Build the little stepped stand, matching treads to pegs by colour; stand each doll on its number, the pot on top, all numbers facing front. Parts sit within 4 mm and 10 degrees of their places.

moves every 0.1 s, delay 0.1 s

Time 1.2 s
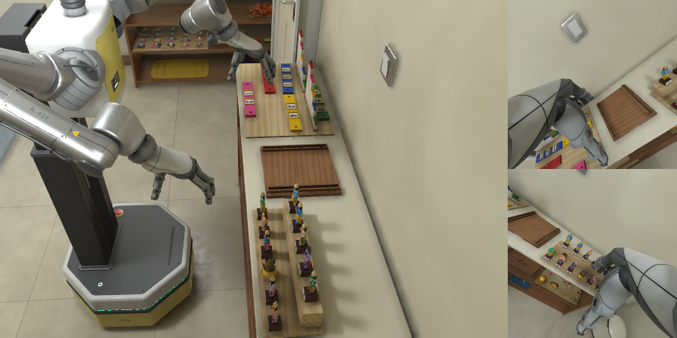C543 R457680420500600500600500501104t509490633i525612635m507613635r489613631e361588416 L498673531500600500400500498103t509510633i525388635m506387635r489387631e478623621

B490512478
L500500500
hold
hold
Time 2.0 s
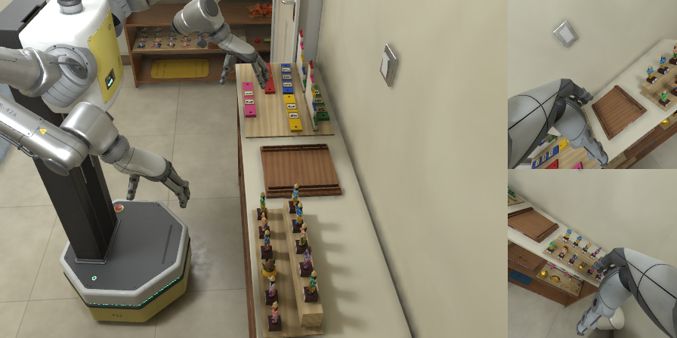C543 R447680420500600500600500496104t509490633i525612635m507613635r489613631e347587423 L494673528500600500400500504103t509510633i525388635m506387635r489387631e479623618

R500500500
hold
hold
hold
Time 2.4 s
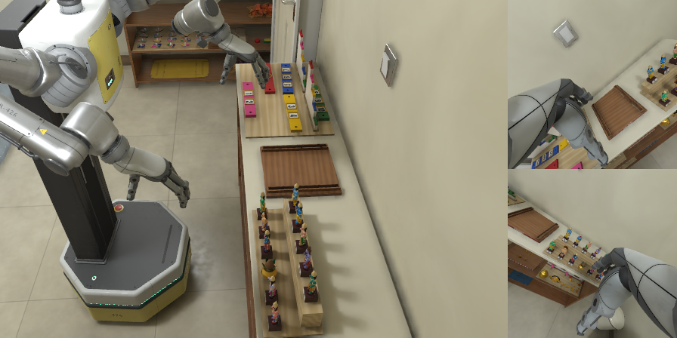C543 R447680419500600500600500496104t509490633i525612635m507613635r489613631e347588422 L494673527500600500400500504103t509510633i525388635m506387635r489387631e479623618

R498502502e502505499 L498503502e500505499
R499510501e502512498 L499511501e500512499
R499520501e503520498 L499520501e501521499
R499526500e504523497 L500525501e501525499
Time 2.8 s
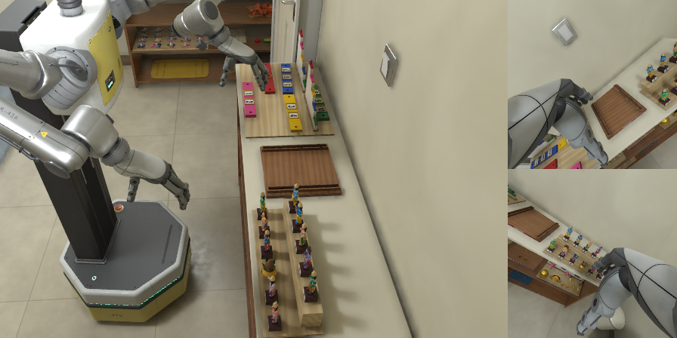C543 R447683420500600500600500496104t509490633i525612635m507613635r489613631e347590422 L494676528500600500400500504103t509510633i525388635m506387635r489387631e479625618

R499526501e504523497 L499526501e501526499
R499522501e503522498 L499522501e501523499
R498519502e502522499 L498520502e500522499
R498519501e501522499 L498519502e500522499
